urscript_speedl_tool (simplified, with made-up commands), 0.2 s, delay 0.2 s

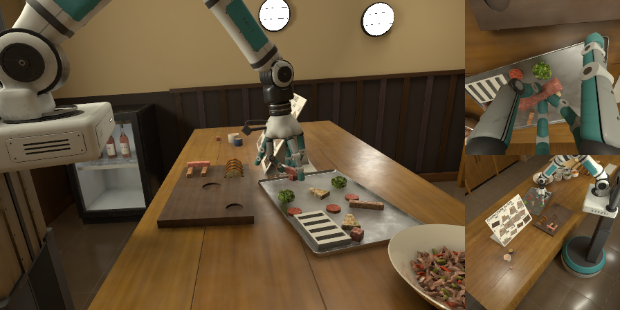R 133 290 775, 9 100 -3, 86 -6 51, 15, tips 0 -16 146, 97 -31 142, 9 13 146, -9 13 146, -91 -30 145. Base. Camera 402, -2 30 95, 100 7 0

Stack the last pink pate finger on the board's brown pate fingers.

speedl(in_tool([0.223, -0.072, -0.016, 0.03, 0.05, -0.71]), a=5)
rq_move(254)
set_thumb([0.000, 0.000, 0.000])
set_index([0.000, 0.000, 0.000])
set_middle([0.000, 0.000, 0.000])
set_ring([0.000, 0.000, 0.000])
set_little([0.000, 0.000, 0.000])
set_base([0.000, 0.000, 0.00])
